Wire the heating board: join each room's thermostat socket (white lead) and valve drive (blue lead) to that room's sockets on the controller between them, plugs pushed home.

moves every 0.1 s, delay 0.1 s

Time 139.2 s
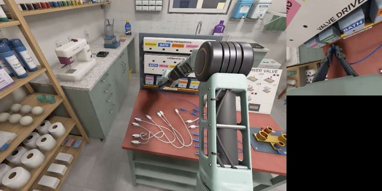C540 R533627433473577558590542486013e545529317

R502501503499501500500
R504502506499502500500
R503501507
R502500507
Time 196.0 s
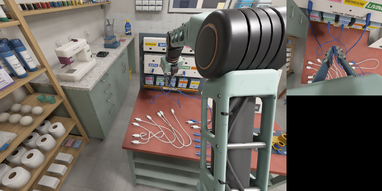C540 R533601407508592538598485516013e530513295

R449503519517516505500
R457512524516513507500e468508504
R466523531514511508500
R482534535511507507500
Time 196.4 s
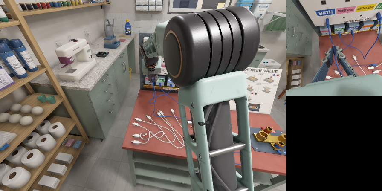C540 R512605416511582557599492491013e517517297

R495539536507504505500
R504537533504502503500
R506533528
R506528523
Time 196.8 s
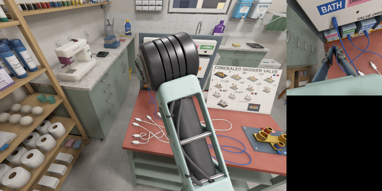C540 R509620431510577563599499485013e512528310

R505522518
R504512510
hold
hold
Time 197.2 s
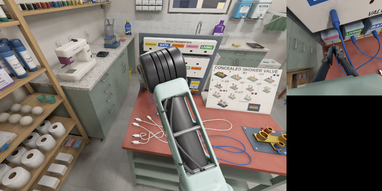C540 R511628437510577563599500485013e512534315

hold
hold
hold
R500501504501500501500
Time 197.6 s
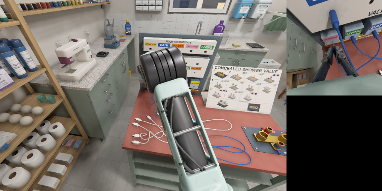C540 R511628437510577563599500485013e512533315

R500501509
R501501511
R501500510
hold
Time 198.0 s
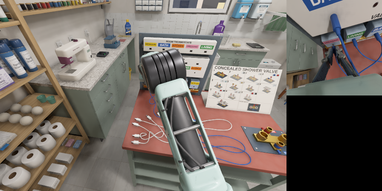C540 R511628441509577563599500485013e513536318

R501500504
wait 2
R502500509
R502501513
R503502513
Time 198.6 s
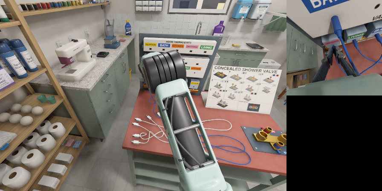C540 R511628443509577563599501485013e514537320

R502502510
R502502509
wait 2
R502502508
R501501504
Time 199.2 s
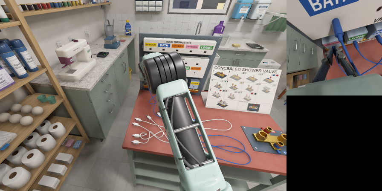C540 R511628443509577563599501485013e514538320

R501501500
R501501499
hold
R501500500500500500500
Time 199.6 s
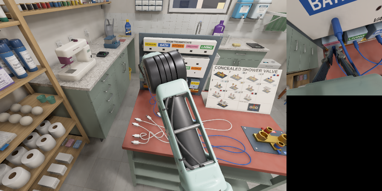C540 R511628442509577564599501485013e514537319

hold
hold
R500500499500500500510
hold
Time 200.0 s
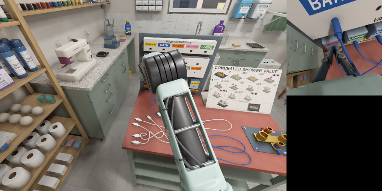C540 R512628442509576564599501485014e514537319

hold
hold
hold
R499497495
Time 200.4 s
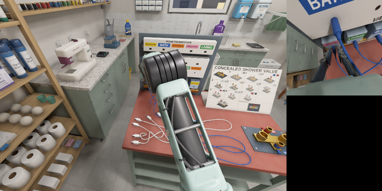C540 R512628442509577564599501485023e514537318

R498494489
R498492484
R498492481
R497491479
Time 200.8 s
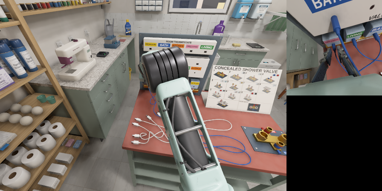C540 R511625436508576564599501486023e513531313

R497490480
R498494488
R499498496
R500501500
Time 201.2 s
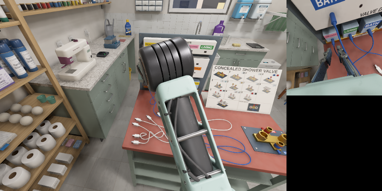C540 R510622430508576564599501486023e512527308

hold
R500498499
R499487492
R499474484
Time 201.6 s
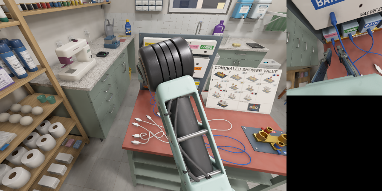C540 R510622429509577564599501486023e512525306

R499462474
R501459466499501501500
R509457462498505502500
R520459462496510502500
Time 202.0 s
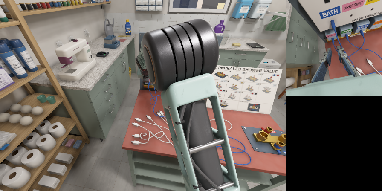C540 R510605417509577564599502484023e517514291

R529464465494516503500
R536468467493521505500
R542472470493524505500
R545476472493525505500
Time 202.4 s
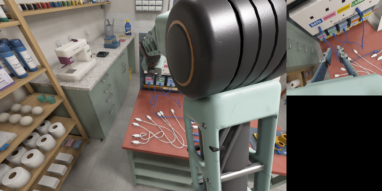C540 R523590402519582554591505460023e523508280

R547483474493527504500
R549490475494529504500
R548501477494530504500
R548511478495531503500
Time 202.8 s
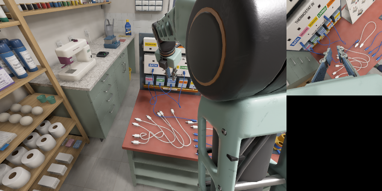C540 R544583391531588536568506427023e525507280

R544523482496531502500
R539531485496530502500
R534539488497529501500
R529544491498528500500
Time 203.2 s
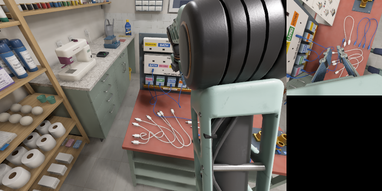C540 R563594383539591514527503404023e523512291

R524548492498527499500
R520550493498525499500
R517553494499523499500
R514553495500520499500
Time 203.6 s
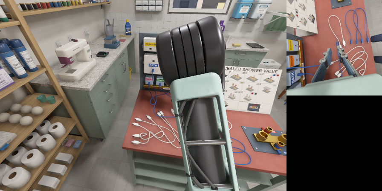C540 R573616380541591494487499401023e519523307

R511548496500515499500
R509543497500510499500
R506535498e496518515
R505528498501501500500
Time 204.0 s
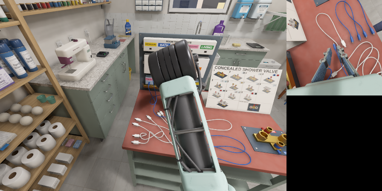C540 R578637378540590485467499406023e518534317

R503515499
hold
R499500500
hold
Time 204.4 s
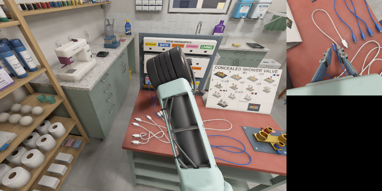C540 R579642378540591486466500406023e517535319

hold
hold
R498507501500498502494
R495514502501496503500
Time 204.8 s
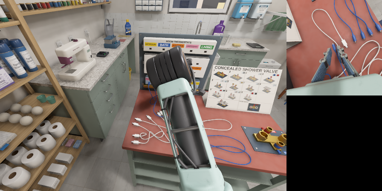C540 R579643378540591486467500406023e518535319

R494517502501496503500
R495516502501496503500
R497516501
R499515500
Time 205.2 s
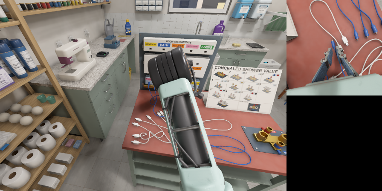C540 R576650379536593489473500404017e519536320

R500512500
hold
R500501500
hold
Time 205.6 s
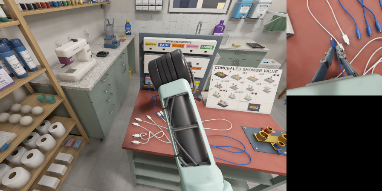C540 R576653379536593489473500404016e519538321

R500501500500500500483
hold
hold
hold
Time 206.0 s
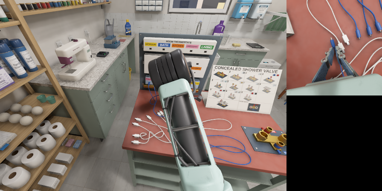C540 R576653379536593489473500404000e519538321

hold
hold
R505500497
R509499494
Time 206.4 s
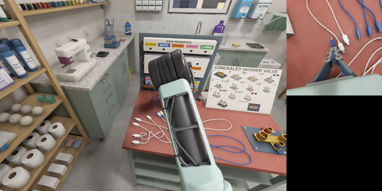C540 R576653378536593489473500404000e519537321

R511500492
R510501493
R506501496
hold
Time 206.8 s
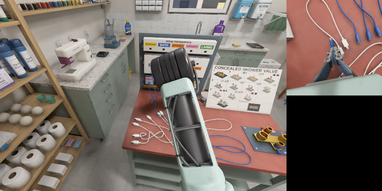C540 R580653376536593490473500404000e521536320

hold
R500500500
R500500500500500500523
hold
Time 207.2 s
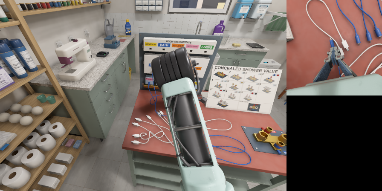C540 R580653375536593490473500404000e521536320

hold
hold
hold
hold
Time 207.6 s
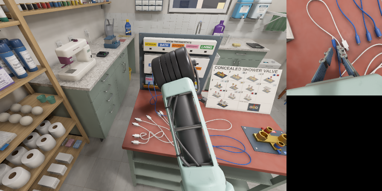C540 R581653376536593490473500404022e521536320

R500500500
R499493500
R499485501
R498478505
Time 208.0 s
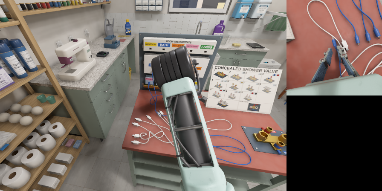C540 R580649376536593490473500404023e521534319

R498476508
R498484506
hold
hold
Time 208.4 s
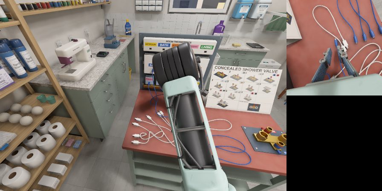C540 R580643378536593490473500404023e521532317

hold
hold
R492504500500502500494
R485509500501503500500
R482511500501504500500
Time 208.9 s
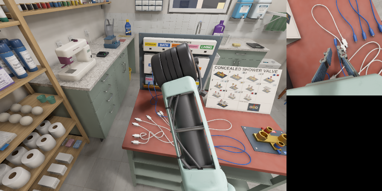C540 R576645378536593489471500404017e519533317

R484511499500504500500
R490513500
R496515501
R500514500
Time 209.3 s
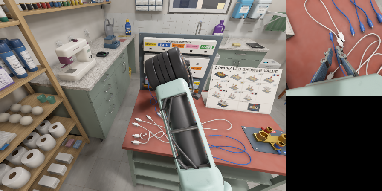C540 R572650378535593488467500406017e516537319

R501511500
R500506500
hold
R500500500
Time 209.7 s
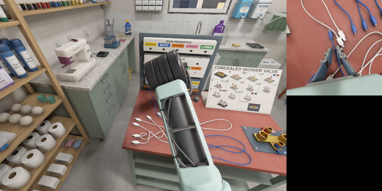C540 R572653378535593488467500406017e516538321

hold
R500500500500500501492
R500500500500500501483
hold
hold
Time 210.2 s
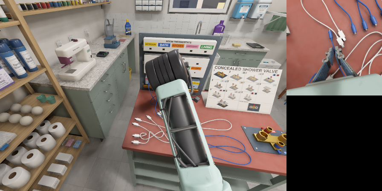C540 R572653378534593488467500406004e517538320

hold
hold
R503494507500494499500
R506490514500487499500
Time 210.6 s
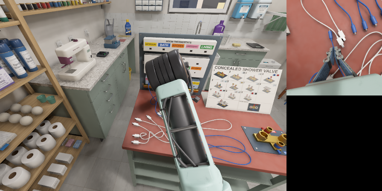C540 R572652379535593489471500404003e517537320

R509493519500481500500
R510500521500478500500
R509505518501482500500
R505508513501487500500
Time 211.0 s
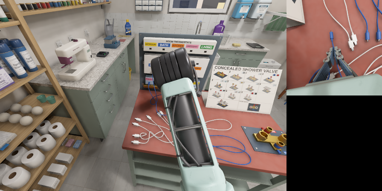C540 R576651387537593500499500400003e521536321

R502506506
R501502502500498500500
hold
hold
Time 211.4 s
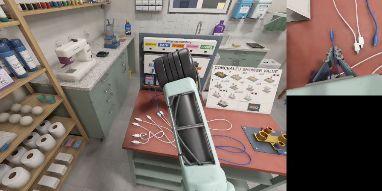C540 R577653389537593502505500400003e522537321

hold
R500500500500500500520
hold
hold
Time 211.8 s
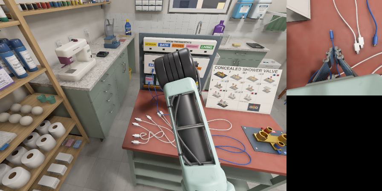C540 R577653389537593502505501400013e522537321

hold
hold
hold
R497493499
R492479499
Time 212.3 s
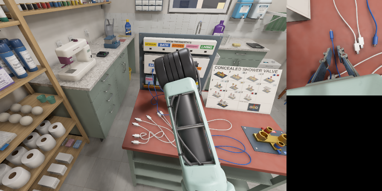C540 R577653389537593502505500400023e522536321

R487467499
R484460499
R483456499
R482453499
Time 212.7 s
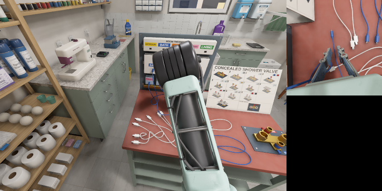C540 R571638388537593503505501400023e520528313

R495459498
R522474498499501498500
R541495500
R541519503500500498500
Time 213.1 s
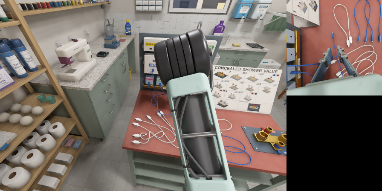C540 R574623388539592502505500400023e523525310

R533532504500500497500
R523534504500500497500
R515531503
R509527501501500499500
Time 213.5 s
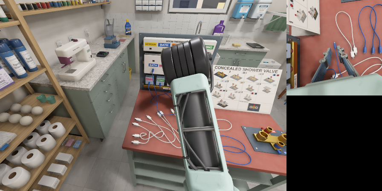C540 R587636389541591502505500400023e526532318

R505520500
R502509500
hold
hold
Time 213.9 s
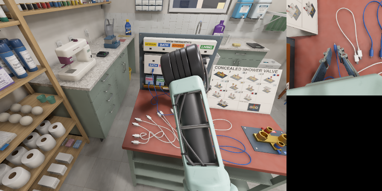C540 R589643389542591502504500400023e526534320

hold
hold
R501510500499507500497
R503519500499513500500
R504522500499510500500
